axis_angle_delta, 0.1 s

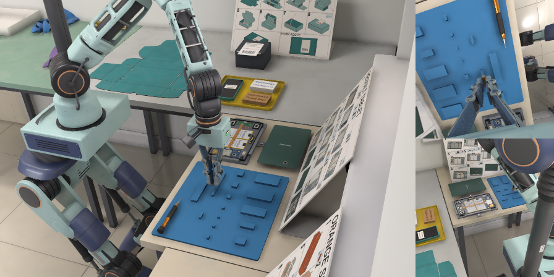R 479 -62 833, 0 0 -100, -100 1 0, 8. Base. Camera 889 -959 1642, -35 75 -57, 93 37 -8

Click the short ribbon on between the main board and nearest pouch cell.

position: -0.1 5.4 0.0; rotation: 0.73 0.67 0.15 0.3; gripper: 0.8
